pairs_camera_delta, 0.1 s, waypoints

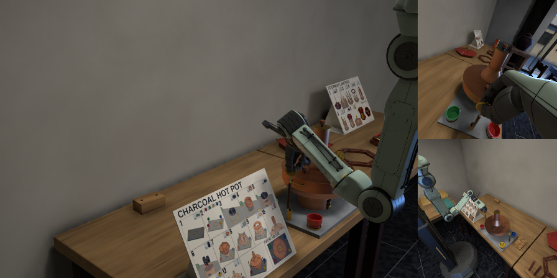R 293 100 1639, -15 82 55, 73 -28 63, 0, tips 19 47 148, 31 64 149, 8 65 149, -13 52 67. Base. Camera 872, 2 -94 -34

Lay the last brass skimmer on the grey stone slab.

position x=+6 y=+0 z=+6 rotation rx=+0.0 ry=+0.0 rz=+0.0 thumb thumb_x=+1 thumb_y=+15 thumb_z=-5 index index_x=-2 index_y=-8 index_z=-3 middle middle_x=-1 middle_y=-7 middle_z=-3 ring ring_x=+0 ring_y=+0 ring_z=+0 | base forward=+0 left=+0 turn_left=+0.0
